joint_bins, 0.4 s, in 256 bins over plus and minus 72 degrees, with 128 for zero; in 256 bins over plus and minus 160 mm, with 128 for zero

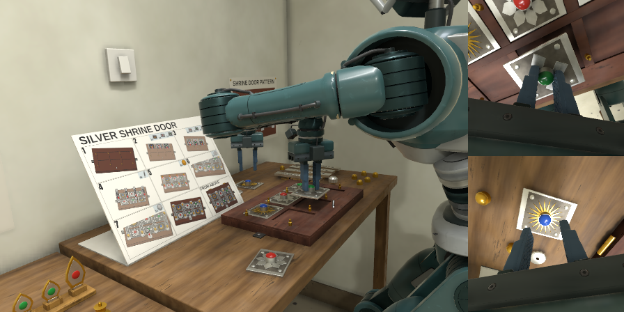R joints 84 16 -93 55 -92 83 -87, 597 -127 68, 0 0 -100, -81 -59 0, 37. L joints 82 18 -93 121 -100 90 -114, 296 9 80, 0 1 -100, -62 -79 -1, 20. Torso joints 347. Base. Camera -88 834 359, 60 -77 -21, -80 -60 -5

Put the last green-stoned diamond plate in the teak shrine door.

128 128 128 128 128 128 128 87 126 125 126 125 125 127 126 0 128 128 128 128
